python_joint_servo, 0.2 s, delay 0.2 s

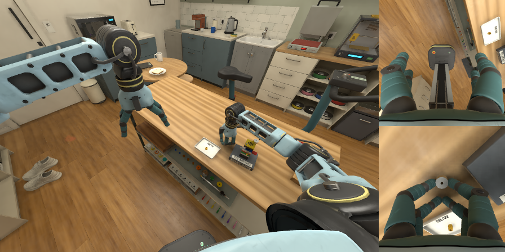R joints 30 52 -32 86 -123 91 26, 483 -383 16, 0 0 -100, -99 16 0, 18, tips 18 -17 131, 19 17 131, -19 8 128, -19 -7 128. L joints 110 14 -90 82 -71 97 -20, 457 -2 312, 0 0 -100, 0 -100 0, 112, tips 19 66 131, 19 -66 131, -19 -66 131, -19 66 131. Torso joints 705. Base. Camera 130 -30 607, 65 -25 -71, -35 -94 0
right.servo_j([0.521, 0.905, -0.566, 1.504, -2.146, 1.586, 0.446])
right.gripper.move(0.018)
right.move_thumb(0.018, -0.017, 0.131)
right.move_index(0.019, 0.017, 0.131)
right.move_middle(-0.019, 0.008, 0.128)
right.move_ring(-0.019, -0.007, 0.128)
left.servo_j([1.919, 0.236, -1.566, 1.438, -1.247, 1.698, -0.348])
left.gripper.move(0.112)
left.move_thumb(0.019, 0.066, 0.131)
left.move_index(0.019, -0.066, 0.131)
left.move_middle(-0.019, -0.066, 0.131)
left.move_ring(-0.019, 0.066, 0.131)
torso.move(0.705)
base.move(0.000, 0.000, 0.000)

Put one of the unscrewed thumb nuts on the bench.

right.gripper.move(0.032)
right.move_thumb(0.018, -0.025, 0.131)
right.move_index(0.019, 0.024, 0.131)
right.move_middle(-0.019, 0.020, 0.130)
right.move_ring(-0.019, -0.020, 0.130)
